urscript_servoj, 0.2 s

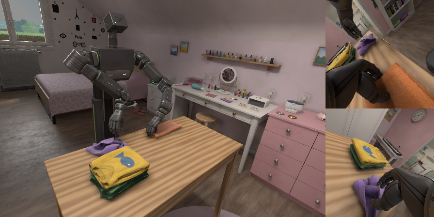R joints 99 29 -134 109 52 -81 150, 507 -204 893, 12 -2 -99, 57 -82 8, 36, tips 12 15 104, 17 63 105, 4 63 106, -11 64 102, -23 66 92. L joints 54 21 -72 69 85 -59 -55, 523 21 814, 0 4 -100, 0 100 4, 41, tips 12 -12 104, 18 -65 105, 3 -66 105, -10 -66 102, -23 -68 92. Torso joints 764. Base. Camera 1271 -615 1387, -67 64 -37, 66 74 8
servoj([1.7342, 0.5044, -2.3417, 1.9099, 0.9091, -1.4140, 2.6220]) # right
rq_move(143) # right
set_thumb([0.012, 0.015, 0.104]) # right
set_index([0.017, 0.063, 0.105]) # right
set_middle([0.004, 0.063, 0.106]) # right
set_ring([-0.011, 0.064, 0.102]) # right
set_little([-0.023, 0.066, 0.092]) # right
servoj([0.9342, 0.3697, -1.2480, 1.2055, 1.4899, -1.0230, -0.9637]) # left
rq_move(127) # left
set_thumb([0.012, -0.012, 0.104]) # left
set_index([0.018, -0.065, 0.105]) # left
set_middle([0.003, -0.066, 0.105]) # left
set_ring([-0.010, -0.066, 0.102]) # left
set_little([-0.023, -0.068, 0.092]) # left
set_torso([0.764])
set_base([0.000, 0.000, 0.0000])

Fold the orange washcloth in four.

servoj([1.7336, 0.5033, -2.3412, 1.9060, 0.9104, -1.4124, 2.6193]) # right
rq_move(141) # right
set_index([0.018, 0.064, 0.105]) # right
set_ring([-0.011, 0.064, 0.103]) # right
servoj([0.9299, 0.3666, -1.2472, 1.1947, 1.4924, -1.0199, -0.9746]) # left
rq_move(128) # left
set_thumb([0.013, -0.014, 0.105]) # left
set_index([0.018, -0.066, 0.106]) # left
set_base([0.000, 0.000, -0.0002])
